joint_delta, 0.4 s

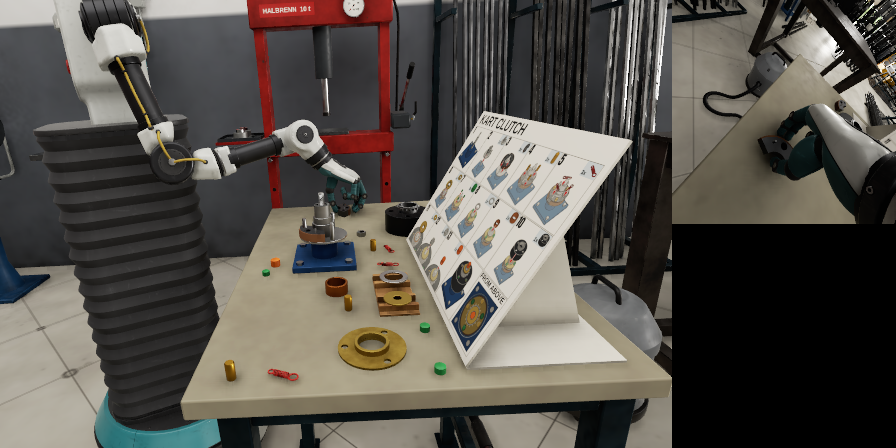R joints 8 14 93 2 -66 20, 487 -347 866, 0 0 -100, 95 -31 0, 36, tips 15 21 124, 24 72 126, 6 72 126, -10 40 66, -21 39 60. Torso joints 443. Base. Camera 42 -1312 1185, 37 87 -32, 91 -41 -5

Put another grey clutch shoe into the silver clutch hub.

R500500500500500500485t500507500i500490500m500490500r500500500l500500500 B500500500
